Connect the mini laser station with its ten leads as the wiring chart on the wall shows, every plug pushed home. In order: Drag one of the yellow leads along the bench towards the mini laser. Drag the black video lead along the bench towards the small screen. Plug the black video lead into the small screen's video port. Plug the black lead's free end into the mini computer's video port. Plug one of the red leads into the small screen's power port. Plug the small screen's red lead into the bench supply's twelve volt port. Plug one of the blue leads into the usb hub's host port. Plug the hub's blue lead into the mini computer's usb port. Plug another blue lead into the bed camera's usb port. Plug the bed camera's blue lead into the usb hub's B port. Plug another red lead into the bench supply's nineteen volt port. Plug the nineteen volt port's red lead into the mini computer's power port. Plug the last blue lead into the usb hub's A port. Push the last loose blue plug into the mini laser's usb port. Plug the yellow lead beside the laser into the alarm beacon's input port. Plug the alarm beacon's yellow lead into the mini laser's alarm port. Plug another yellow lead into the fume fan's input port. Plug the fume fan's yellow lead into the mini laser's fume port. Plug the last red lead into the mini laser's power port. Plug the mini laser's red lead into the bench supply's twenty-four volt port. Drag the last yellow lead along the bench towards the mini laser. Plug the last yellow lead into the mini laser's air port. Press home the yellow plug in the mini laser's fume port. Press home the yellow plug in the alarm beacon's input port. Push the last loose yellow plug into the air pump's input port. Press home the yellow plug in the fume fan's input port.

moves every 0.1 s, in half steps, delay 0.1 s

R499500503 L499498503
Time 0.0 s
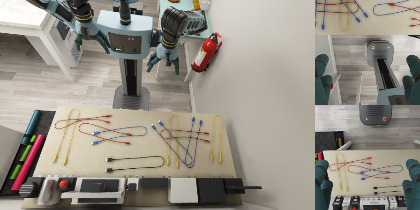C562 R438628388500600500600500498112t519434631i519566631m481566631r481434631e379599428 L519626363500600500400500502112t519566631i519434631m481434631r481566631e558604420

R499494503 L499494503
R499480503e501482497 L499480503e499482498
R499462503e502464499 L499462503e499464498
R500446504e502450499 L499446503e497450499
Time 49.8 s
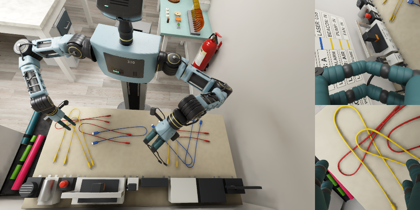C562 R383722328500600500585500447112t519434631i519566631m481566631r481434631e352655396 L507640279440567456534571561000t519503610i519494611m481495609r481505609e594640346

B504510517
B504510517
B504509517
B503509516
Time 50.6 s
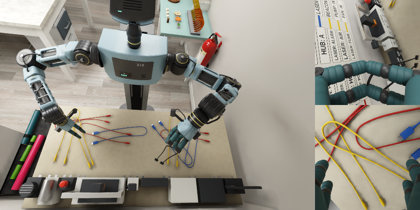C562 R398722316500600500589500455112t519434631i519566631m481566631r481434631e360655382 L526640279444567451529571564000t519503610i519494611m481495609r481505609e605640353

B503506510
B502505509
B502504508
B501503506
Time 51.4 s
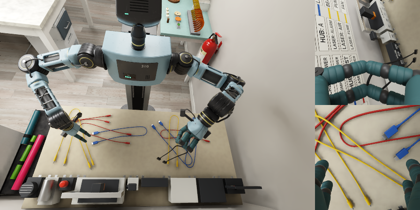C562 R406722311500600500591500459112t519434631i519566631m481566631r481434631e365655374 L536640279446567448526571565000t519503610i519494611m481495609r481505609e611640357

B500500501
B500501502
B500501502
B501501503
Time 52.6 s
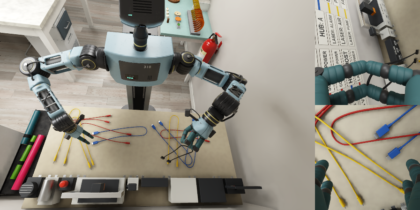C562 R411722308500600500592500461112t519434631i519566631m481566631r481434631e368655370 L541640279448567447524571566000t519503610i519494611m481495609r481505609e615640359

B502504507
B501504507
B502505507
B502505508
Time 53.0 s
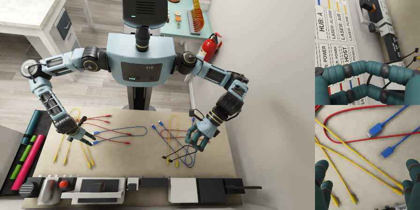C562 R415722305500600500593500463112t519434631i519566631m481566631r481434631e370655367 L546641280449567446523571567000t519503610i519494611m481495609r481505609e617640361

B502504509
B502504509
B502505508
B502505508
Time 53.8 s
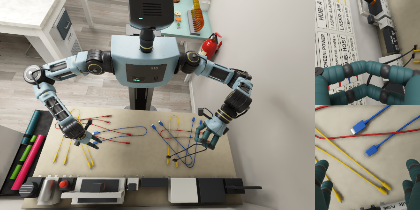C562 R424722300500600500595500468112t519434631i519566631m481566631r481434631e376655359 L556640281452567443519571568000t519503610i519494611m481495609r481505609e623640366

B502505509
B502505508
B502505508
B502505508
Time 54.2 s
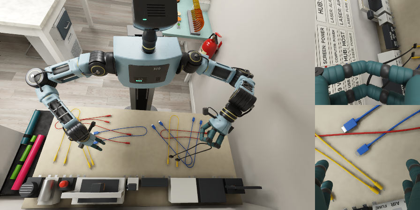C562 R429722297500600500596500470112t519434631i519566631m481566631r481434631e380655355 L561640282453567442517571568000t519503610i519494611m481495609r481505609e627640369

B502505508
B502504508
B502504508
B502504507
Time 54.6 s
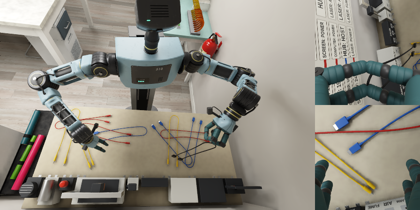C562 R434722295500600500596500473112t519434631i519566631m481566631r481434631e383655352 L567641283455567441516571568000t519503610i519494611m481495609r481505609e629640372

B501504506
B501503506
B501503506
B502503505
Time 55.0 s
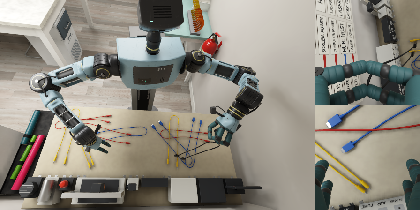C562 R437722293500600500597500475112t519434631i519566631m481566631r481434631e386655349 L570641284456567440514571569000t519503610i519494611m481495609r481505609e632640374

B501503505
B501503504
B501502504
B501502503
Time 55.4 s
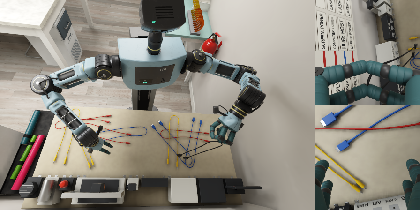C562 R440723292500600500597500476112t519434631i519566631m481566631r481434631e388655347 L573641285457567439513571569000t519503610i519494611m481495609r481505609e633640375

B501502503
hold
B500500502
hold
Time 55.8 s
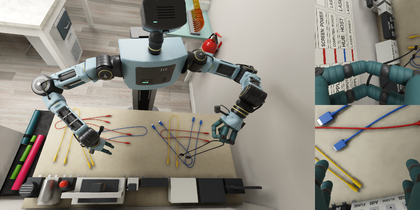C562 R442722291500600500597500477112t519434631i519566631m481566631r481434631e389655346 L575640285457567439513571569000t519503610i519494611m481495609r481505609e634640376

B500501502
B503507512
B507518529
B510527546
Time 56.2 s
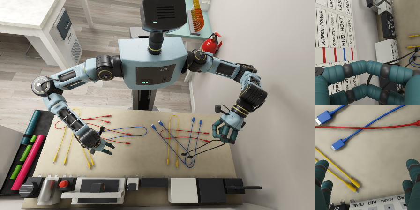C562 R444723290500600500598499478112t519434631i519566631m481566631r481434631e391655344 L577640286458567438512571569000t519503610i519494611m481495609r481505609e636640378

B512533556
B512534557
B511530549
B508520535
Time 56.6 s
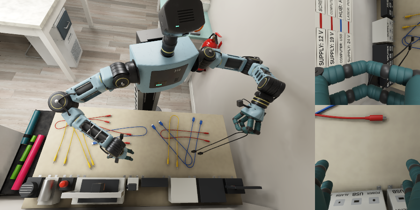C562 R476722280500600500600500494112t519434631i519566631m481566631r481434631e415655325 L609641296468567433501571570000t519503610i519494611m481495609r481505609e651640397

B504509517
hold
hold
hold
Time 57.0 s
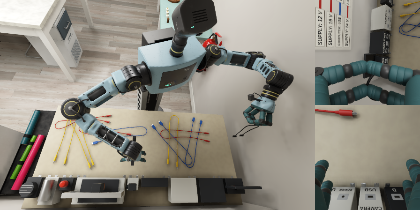C562 R489722278500600500600500500112t519434631i519566631m481566631r481434631e425654319 L620640303472567431496571570000t519503610i519494611m481495609r481505609e656640405

hold
hold
hold
hold
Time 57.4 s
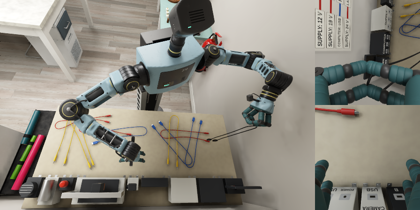C562 R489722278500600500600500500112t519434631i519566631m481566631r481434631e425655319 L620641303472567431496571570000t519503610i519494611m481495609r481505609e656640405

hold
hold
hold
hold
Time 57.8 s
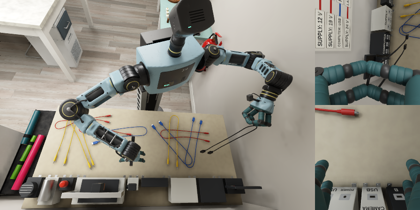C562 R489722278500600500600500500112t519434631i519566631m481566631r481434631e425655319 L620640303472567431496571570000t519503610i519494611m481495609r481505609e656640405

hold
hold
hold
hold
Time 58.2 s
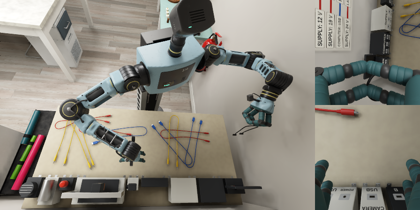C562 R489722278500600500600500500112t519434631i519566631m481566631r481434631e425655319 L620640303472567431496571570000t519503610i519494611m481495609r481505609e656640405

hold
hold
hold
hold
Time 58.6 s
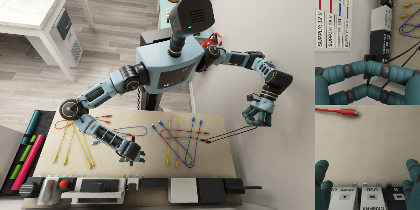C562 R489722278500600500600500500112t519434631i519566631m481566631r481434631e425655319 L620640303472567431496571570000t519503610i519494611m481495609r481505609e656640405

hold
hold
hold
hold
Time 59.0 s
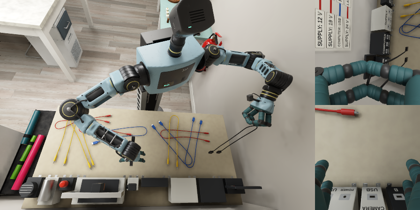C562 R489722278500600500600500500112t519434631i519566631m481566631r481434631e425655319 L620640303472567431496571570000t519503610i519494611m481495609r481505609e656640405

hold
hold
hold
hold
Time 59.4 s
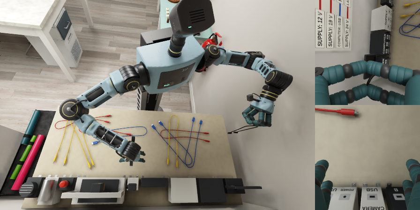C562 R489722278500600500600500500112t519434631i519566631m481566631r481434631e425655319 L620640303472567431496571570000t519503610i519494611m481495609r481505609e656640405

hold
hold
hold
hold
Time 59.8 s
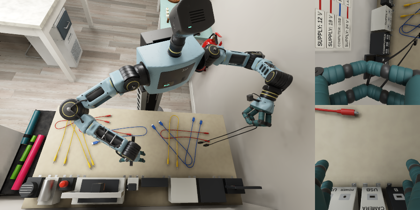C562 R489722278500600500600500500112t519434631i519566631m481566631r481434631e425655319 L620640303472567431496571570000t519503610i519494611m481495609r481505609e656640405

hold
hold
hold
hold
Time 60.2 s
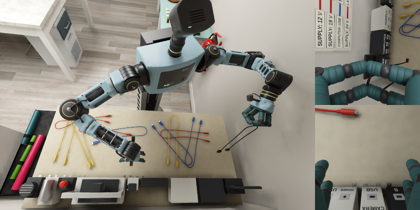C562 R489722278500600500600500500112t519434631i519566631m481566631r481434631e425655319 L620640303472567431496571570000t519503610i519494611m481495609r481505609e656640405

hold
hold
hold
hold
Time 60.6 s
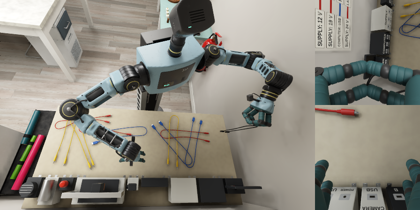C562 R489722278500600500600500500112t519434631i519566631m481566631r481434631e425655319 L620640303472567431496571570000t519503610i519494611m481495609r481505609e656640405

hold
hold
hold
hold
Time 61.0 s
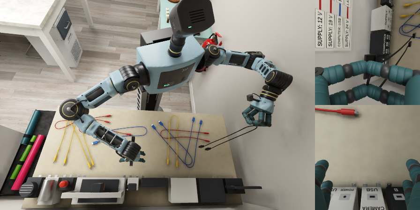C562 R489722278500600500600500500112t519434631i519566631m481566631r481434631e425655319 L620640303472567431496571570000t519503610i519494611m481495609r481505609e656640405

hold
hold
hold
hold
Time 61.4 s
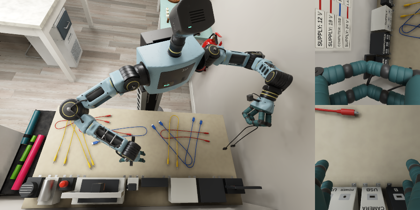C562 R489722278500600500600500500112t519434631i519566631m481566631r481434631e425655319 L620640303472567431496571570000t519503610i519494611m481495609r481505609e656640405

hold
hold
hold
hold
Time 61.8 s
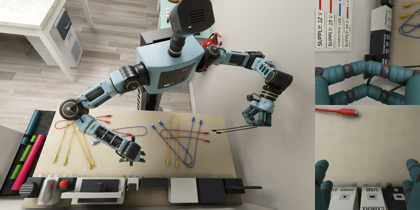C562 R489722278500600500600500500112t519434631i519566631m481566631r481434631e425655319 L620640303472567431496571570000t519503610i519494611m481495609r481505609e656640405

hold
hold
hold
hold
